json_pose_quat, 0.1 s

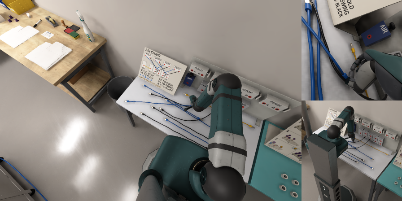R 566 133 855, 11 -19 -97, 86 52 0, 0, tips 18 36 103, 19 57 105, 6 43 71. Base. Camera -8 204 1846, 38 22 -90, 50 -86 0
{"arm": {"position": [0.566, 0.133, 0.855], "rotation": [0.098, 0.489, 0.865, -0.055], "gripper": 0.000, "thumb": [0.018, 0.036, 0.103], "index": [0.019, 0.057, 0.105], "middle": [0.006, 0.043, 0.071]}, "base": [0.000, 0.000, 0.000]}

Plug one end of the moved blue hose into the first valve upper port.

{"arm": {"position": [0.569, 0.133, 0.850], "rotation": [0.148, 0.432, 0.887, -0.072], "gripper": 0.007, "thumb": [0.017, 0.031, 0.107], "index": [0.018, 0.061, 0.107], "middle": [0.006, 0.043, 0.073]}, "base": [0.000, 0.000, 0.001]}
